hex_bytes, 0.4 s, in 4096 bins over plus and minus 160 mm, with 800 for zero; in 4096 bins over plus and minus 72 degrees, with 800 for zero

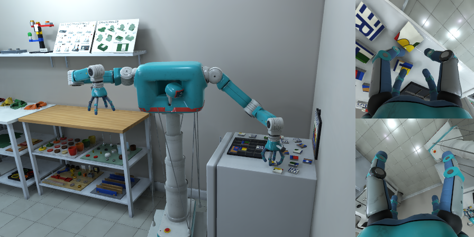R -449 422 1507, 0 100 0, 99 0 -14, 126, tips 0 -73 123, 72 0 123, 0 72 123, -72 0 123. L 483 713 1361, -1 100 0, -53 -1 -85, 56, tips 0 34 124, 35 0 123, 0 -35 123, -34 0 123. Base. Camera 756, -1 31 95, 100 4 0

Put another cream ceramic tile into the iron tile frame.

7FC8008018008008000008008008008008008008008008008008008009B592881D8008068248E3800800800800800800800800800800800800800800800
